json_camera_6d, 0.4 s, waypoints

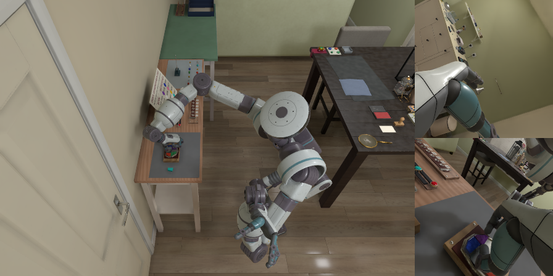R -219 68 1793, 3 64 77, 93 -29 21, 15, tips 24 33 133, 26 83 135, 9 55 86. L 171 403 992, -59 49 -64, -78 -53 32, 119, tips 21 13 152, 30 -130 154, 6 -130 154. Base. Camera 1434, -1 -65 -76
{"right": {"position": [-0.219, 0.068, 1.793], "rotation": [-0.356, -0.713, 0.604, 0.934, -0.290, 0.208], "gripper": 0.015, "thumb": [0.024, 0.033, 0.133], "index": [0.026, 0.083, 0.135], "middle": [0.009, 0.055, 0.086]}, "left": {"position": [0.171, 0.403, 0.992], "rotation": [0.185, -0.694, -0.695, -0.785, -0.531, 0.321], "gripper": 0.119, "thumb": [0.021, 0.013, 0.152], "index": [0.030, -0.130, 0.154], "middle": [0.006, -0.130, 0.154]}, "base": [0.000, 0.000, 0.000]}

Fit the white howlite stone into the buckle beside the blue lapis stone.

{"right": {"position": [-0.218, 0.036, 1.784], "rotation": [-0.292, -0.730, 0.617, 0.956, -0.242, 0.166], "gripper": 0.016, "thumb": [0.024, 0.033, 0.133], "index": [0.025, 0.083, 0.135], "middle": [0.009, 0.054, 0.093]}, "left": {"position": [0.171, 0.403, 0.992], "rotation": [0.185, -0.694, -0.695, -0.785, -0.531, 0.321], "gripper": 0.119, "thumb": [0.021, 0.013, 0.152], "index": [0.030, -0.130, 0.154], "middle": [0.006, -0.130, 0.154]}, "base": [0.000, 0.000, 0.000]}
